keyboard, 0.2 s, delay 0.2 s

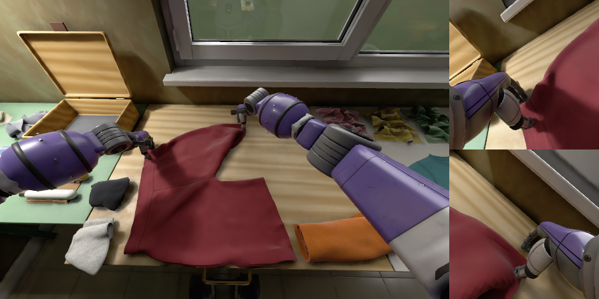R 81 500 537, 0 100 -1, -15 1 99, 44, tips 15 17 125, 21 76 125, 4 76 125, -13 77 121. L -309 501 371, 1 100 -2, 19 -2 -98, 44, tips 15 -17 125, 21 -76 125, 4 -76 125, -13 -77 121. Base. Head 0 53. Camera 1297, 0 79 61, 100 0 0

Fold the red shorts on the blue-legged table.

R> d1 f1 s2 x17 thumb 0 3 0 index 0 -4 0 middle 0 -4 0 ring 0 -4 0 L> s2 x13 thumb 0 -3 0 index 0 3 0 middle 0 4 0 ring 0 4 0
